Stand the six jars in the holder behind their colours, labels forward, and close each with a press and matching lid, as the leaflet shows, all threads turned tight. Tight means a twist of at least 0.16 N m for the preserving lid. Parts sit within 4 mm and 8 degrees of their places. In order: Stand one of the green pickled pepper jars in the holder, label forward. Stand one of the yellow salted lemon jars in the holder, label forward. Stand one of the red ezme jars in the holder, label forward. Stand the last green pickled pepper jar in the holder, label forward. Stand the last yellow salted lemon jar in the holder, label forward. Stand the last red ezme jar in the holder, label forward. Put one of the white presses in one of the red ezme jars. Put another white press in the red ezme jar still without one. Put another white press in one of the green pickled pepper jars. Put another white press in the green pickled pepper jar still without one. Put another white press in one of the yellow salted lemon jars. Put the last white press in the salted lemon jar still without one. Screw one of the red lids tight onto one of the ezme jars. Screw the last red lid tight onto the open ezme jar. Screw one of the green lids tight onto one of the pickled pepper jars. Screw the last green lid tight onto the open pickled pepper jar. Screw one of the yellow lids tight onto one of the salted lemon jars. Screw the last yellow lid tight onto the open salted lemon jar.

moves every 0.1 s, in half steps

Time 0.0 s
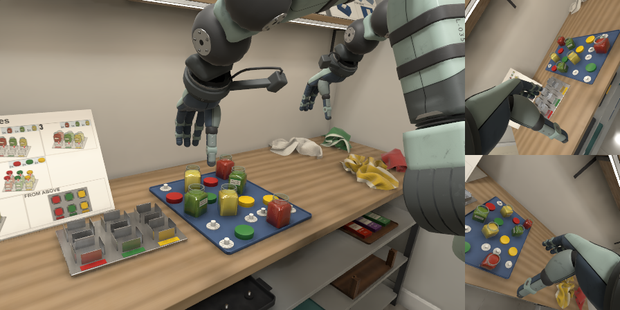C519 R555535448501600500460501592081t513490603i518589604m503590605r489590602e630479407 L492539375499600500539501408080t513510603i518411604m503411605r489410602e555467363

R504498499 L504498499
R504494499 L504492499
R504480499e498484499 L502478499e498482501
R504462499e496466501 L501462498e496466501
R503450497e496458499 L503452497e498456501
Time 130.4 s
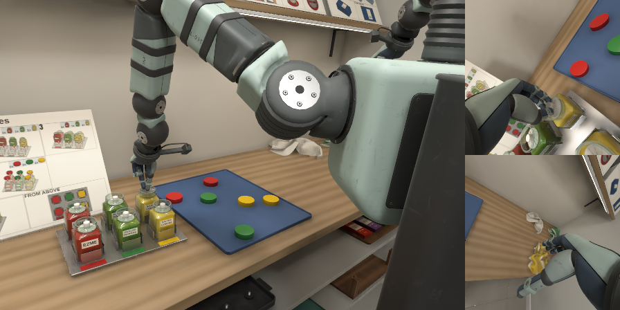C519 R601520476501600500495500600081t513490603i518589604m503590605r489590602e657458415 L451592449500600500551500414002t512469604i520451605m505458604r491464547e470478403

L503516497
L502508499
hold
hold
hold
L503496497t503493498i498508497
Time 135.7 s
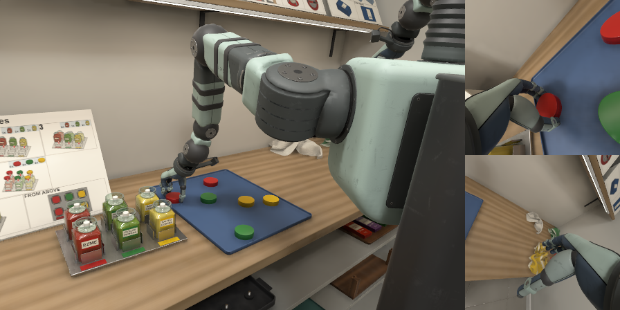C519 R601520477501600500495501600081t513490603i518589604m503590605r489590602e657457415 L464613479500600500580500440044t513489604i520432605m505432605r491466550e491501438

L501474496500492500500r500499498
L500452494500484500500
L496436487500460500500
L491428476500436500500r500499498
L489424468501426502500
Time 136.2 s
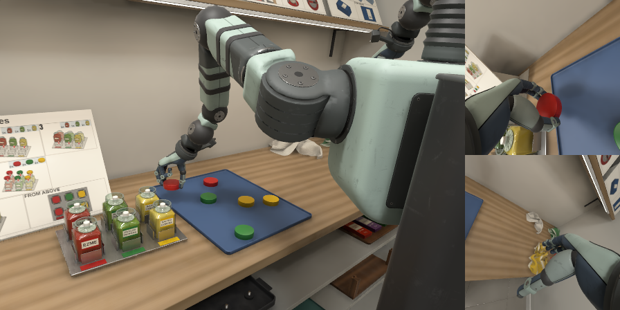C519 R601520476501600500495500600081t513490603i518589604m503590605r489590602e657457415 L463599475501600500596499471044t513489604i520432605m505432605r491464548e492492436

L485424463499422502500
L480432452499420502500
L477446442499422502500
L472464433498422501500
L467482424498420501500
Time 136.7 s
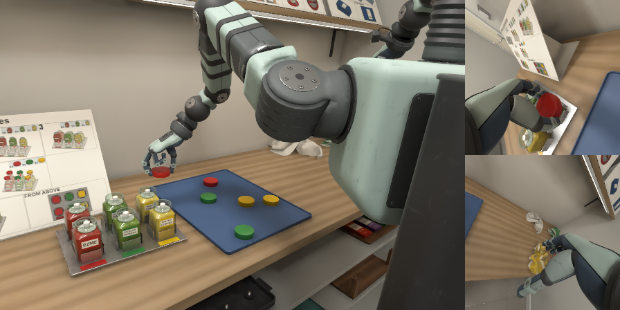C519 R601520476501600500495501600081t513490603i518589604m503590605r489590602e657457415 L456585460500600500591500543044t513489604i520432605m505432605r491464547e492485433

L466490420500420500500e460518485
L466494420500422500500e455520480
L467492422498424501500e456520479
L468492420498424501500e465514479
L468494420499422502500e469512478
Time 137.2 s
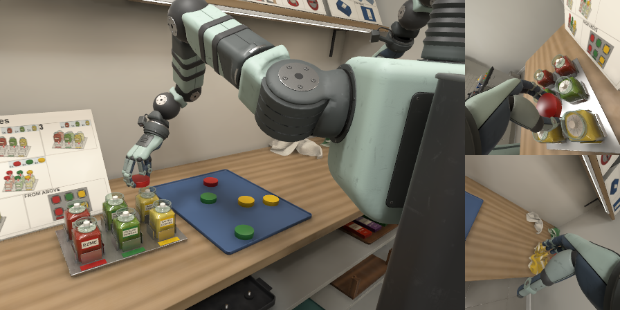C519 R601520477501600499495501600081t513490603i518589604m503590605r489590602e657457415 L447584439501600500539500592044t513489604i520432605m505432605r491464547e481489426

L469492422499422502500e468512476
L469492422500422500500e464512471
L469492422500424500500e465512464
L469492422500424500500e464514463
L469492422500424500500
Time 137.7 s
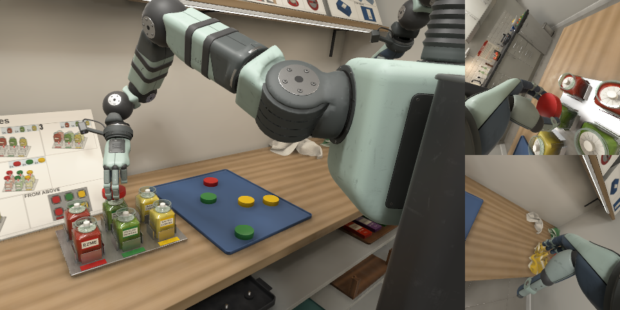C519 R601520476501600499495501600081t513490603i518589604m503590605r489590602e657458415 L438582418501600500467500594044t513489604i520432605m505432605r491464547e470491416

L474494431498432501500e468516461
L476494440498444501500
L483494457499460502500
L492496473501474502500
L498496486500488500500
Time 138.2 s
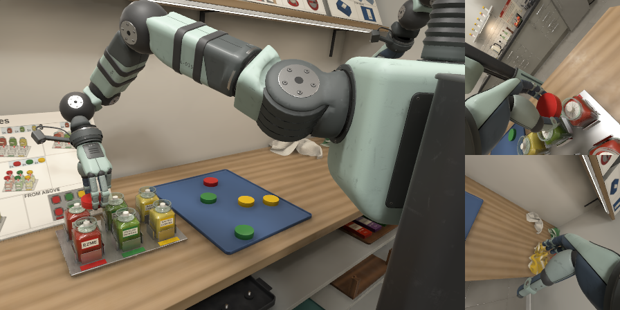C519 R601520476501600500495501600081t513490603i518589604m503590605r489590602e657457416 L433582407500600500432500574044t513489604i520432605m505432605r491464547e463494407

hold
L503498497500500500500
Lt500482497
hold
L501500498
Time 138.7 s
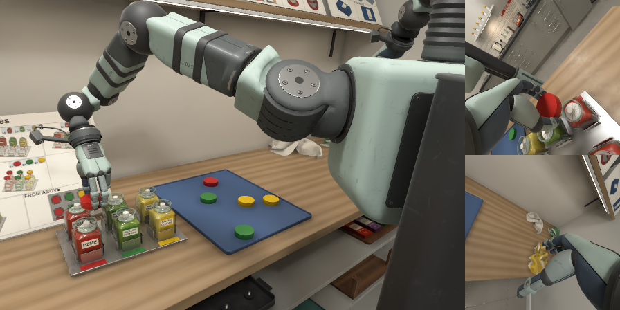C519 R601520477501600499495501600081t513490603i518589604m503590605r489590602e657457416 L433582406500600500432500573044t512489604i520432605m505432605r491464547e463495407

L498508494504500505500
L495518491509500508500
L492522486514500511500
L491522484514500513500
L494522487512500511500
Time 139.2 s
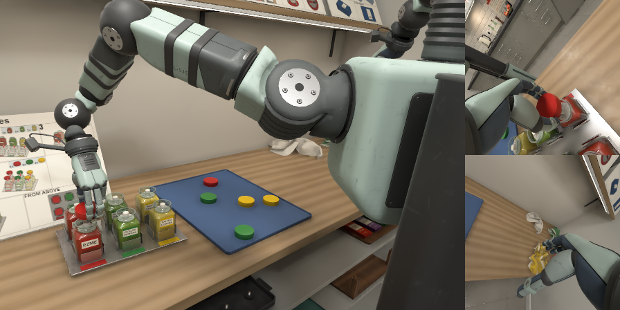C519 R601520476501600500495500600081t513490603i518589604m503590605r489590602e657457416 L430587404492599509432488573044t512489604i520432605m505432605r491464547e459495396

L498522492509500508500
L499520498506500507500
L498518501506500507500
L495512504501500504500
L493504506497500497500
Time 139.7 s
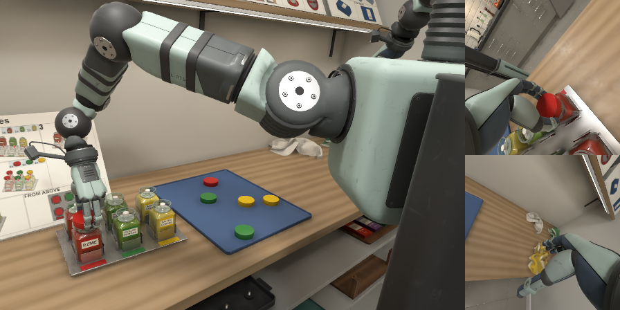C519 R601520476501600500495501600081t513490603i518589604m503590605r489590602e657457416 L429592405488598513433483572044t512489604i520432605m505432605r491464547e457498391

L495502506489500491500
L497504505483500484500
L501510504483500484500
L504514501488500489500
L505510494494500493500
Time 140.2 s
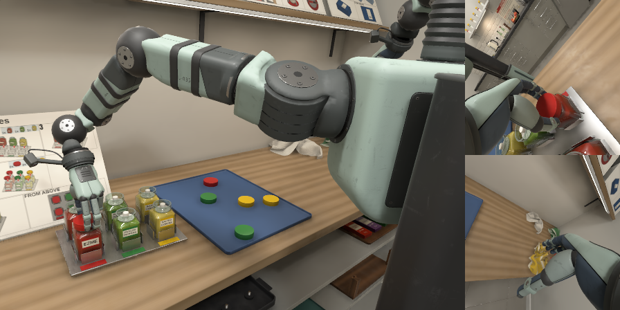C519 R601520477501600499495501600081t513490603i518589604m503590605r489590602e657457416 L428595406499600500432499573044t512489604i520432605m505432605r491464547e461505408

L504504493
hold
hold
hold
hold
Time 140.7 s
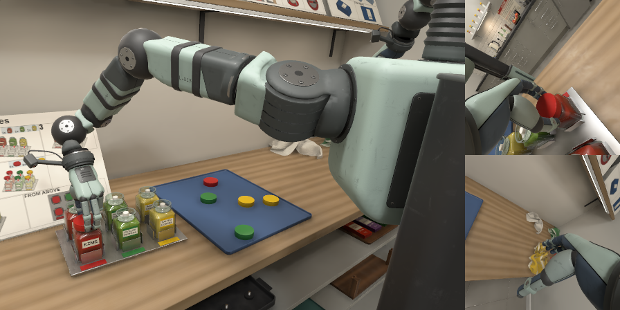C519 R601520476501600500495500600081t513490603i518589604m503590605r489590602e657457416 L429595406500600500432500573044t512490604i520433605m505433605r491464547e461506409

L501502498500546500500e513476515
L501504498500592500500
L502504499502610499500
L503502497502612499500
L501502498500612500500e529446512
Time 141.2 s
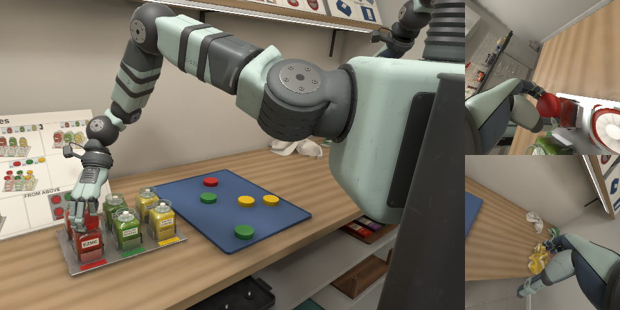C519 R601520477501600499495501600081t513490603i518589604m503590605r489590602e657457416 L429595406500600500509500600044t513490604i520433605m505433605r491464547e466495412

L502504499500612500500
L504502499500612500500
L504502499502612499500
L504504499501612498500
L504502499501612498500
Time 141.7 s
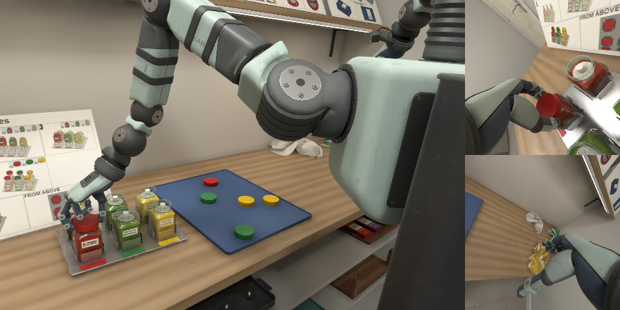C519 R601520476501600499495501600081t513490603i518589604m503590605r489590602e657457416 L428595406500600499590500544044t512490604i520433605m505433605r491464547e472483412

L506502498502604499500
L506504498502594499500
L506504498502588499500
L506504498502586499500
L506502498504586499500
